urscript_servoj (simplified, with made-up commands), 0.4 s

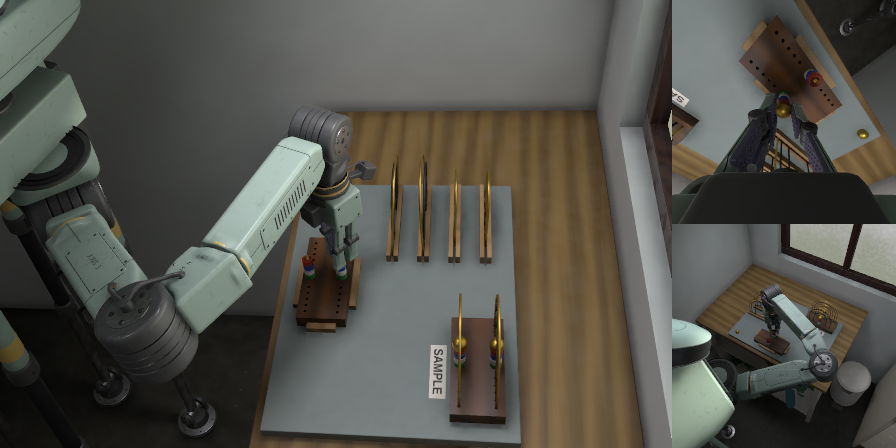R joints 38 102 -79 123 -74 92 20, 578 171 107, 0 0 -100, -92 39 0, 18. Torso joints 556. Base. Camera 1046 -574 1126, -36 57 -74, 90 43 -10
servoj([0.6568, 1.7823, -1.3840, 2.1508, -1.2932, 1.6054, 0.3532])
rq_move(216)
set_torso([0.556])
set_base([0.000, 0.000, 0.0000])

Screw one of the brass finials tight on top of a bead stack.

servoj([0.6650, 1.8316, -1.4061, 2.1495, -1.2654, 1.5606, 0.8144])
rq_move(235)
set_torso([0.555])
